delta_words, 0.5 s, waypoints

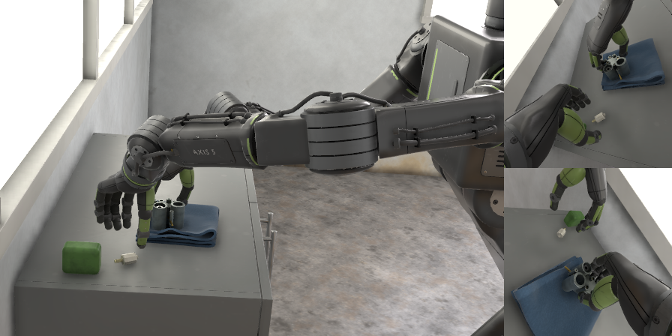R -116 550 1202, -9 99 6, -90 -5 -44, 34, tips 15 23 124, 21 73 125, 3 72 126, -13 71 121, -28 71 109. L -156 525 1047, 0 100 0, 54 0 -84, 59, tips 15 -10 125, 21 -83 126, 4 -83 125, -13 -84 122, -27 -86 109. Camera 594, 3 35 94, 100 -9 0

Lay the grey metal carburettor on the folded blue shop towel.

R up 1 open 6t500496500i500504500m500503500r500503500l500504500 L left 4 down 32 away 9 cw 4 close 12t500494500i500508500m500508500r500508500l500508500
